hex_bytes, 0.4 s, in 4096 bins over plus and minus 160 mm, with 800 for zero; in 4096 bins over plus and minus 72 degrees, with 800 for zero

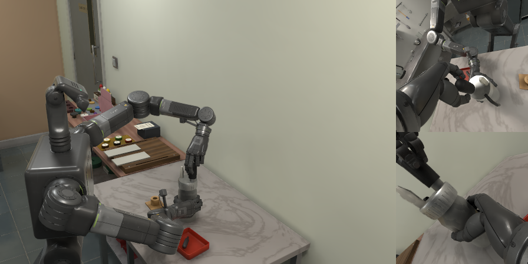R -24 922 1444, 5 18 98, 100 0 -5, 73, tips 15 3 124, 21 91 125, 4 92 125, -12 93 122, -28 92 108. L -3 765 1429, -1 100 1, 37 0 93, 43, tips 15 -18 124, 24 -76 126, 6 -76 125, -10 -41 65, -22 -40 58. Base. Camera 1021, 1 39 92, 100 -2 0

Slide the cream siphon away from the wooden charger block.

80080080080080080064D8008008008008008008008008008008008008008008007FF8077F77F77FF3148C4800800800800800800800800800800800800809801812800800800
